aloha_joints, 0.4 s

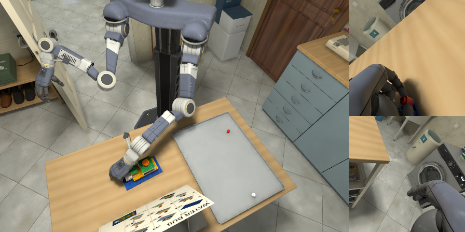R joints -8 64 64 103 -28 -108 -67, 469 -400 1042, 0 0 -100, 100 0 0, 96, tips 15 -12 123, 21 106 124, 4 106 125, -13 107 122, -28 104 102. L joints 9 54 -39 44 45 -54 -26, 683 76 870, 5 -1 -100, -79 62 -4, 4, tips 18 -33 106, 18 -59 107, 6 -45 63, -10 -43 56, -22 -42 51. Torso joints 619. Base. Camera 912 404 1845, -55 -18 -82, -36 93 4
[0.150, 0.944, -0.675, 0.771, 0.789, -0.946, -0.454, 0.04, 0.018, -0.033, 0.106, 0.018, -0.059, 0.107, 0.006, -0.045, 0.063, -0.010, -0.043, 0.056, -0.022, -0.042, 0.051, -0.142, 1.117, 1.124, 1.796, -0.493, -1.890, -1.168, 1.00, 0.015, -0.012, 0.123, 0.021, 0.106, 0.124, 0.004, 0.106, 0.125, -0.013, 0.107, 0.122, -0.028, 0.104, 0.102, 0.619, 0.000, 0.000, 0.000]

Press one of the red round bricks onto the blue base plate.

[0.150, 0.938, -0.677, 0.770, 0.787, -0.944, -0.455, 0.00, 0.019, -0.041, 0.103, 0.020, -0.049, 0.102, 0.006, -0.045, 0.063, -0.010, -0.043, 0.056, -0.021, -0.042, 0.052, -0.142, 1.118, 1.123, 1.793, -0.495, -1.889, -1.166, 1.00, 0.015, -0.012, 0.123, 0.021, 0.106, 0.124, 0.004, 0.106, 0.125, -0.013, 0.107, 0.122, -0.028, 0.104, 0.102, 0.618, 0.000, 0.000, 0.000]
